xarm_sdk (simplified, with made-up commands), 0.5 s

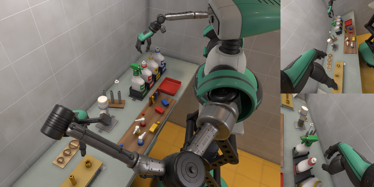R 438 -400 1095, 4 2 -100, 87 50 4, 24, tips 15 27 125, 24 66 125, 6 65 125, -10 41 63, -21 39 58. L 438 422 1259, 0 1 -100, -35 94 0, 96, tips 15 12 123, 21 -106 124, 4 -106 125, -13 -107 122, -28 -104 102. Base. Camera 156 784 1823, 19 -72 -67, -97 -24 -2
right.set_servo_cartesian([438.3, -400.0, 1095.1, 177.8, 0.2, 119.9])
right.set_gripper_position(209)
right.move_thumb(15.3, 27.1, 124.8)
right.move_index(23.9, 66.0, 125.4)
right.move_middle(6.1, 65.3, 125.2)
right.move_ring(-10.3, 41.3, 63.3)
right.move_little(-21.5, 39.4, 58.5)
left.set_servo_cartesian([438.4, 421.9, 1259.1, 179.7, 0.2, -159.8])
left.set_gripper_position(850)
left.move_thumb(15.0, 12.0, 123.1)
left.move_index(21.1, -105.7, 124.2)
left.move_middle(4.0, -106.2, 125.3)
left.move_ring(-12.5, -106.9, 121.5)
left.move_little(-28.1, -104.4, 102.2)
base.move(0.0, 0.0, 0.0)

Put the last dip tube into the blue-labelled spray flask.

right.set_servo_cartesian([486.4, -285.4, 1105.7, 179.1, 0.6, 120.5])
right.move_thumb(15.3, 27.1, 125.0)
right.move_index(24.2, 65.8, 125.6)
right.move_middle(6.1, 65.3, 125.4)
right.move_ring(-10.0, 40.3, 65.3)
right.move_little(-21.3, 39.2, 59.8)
left.set_servo_cartesian([438.4, 421.9, 1259.1, 179.8, 0.2, -159.8])
base.move(0.1, 0.1, 0.0)
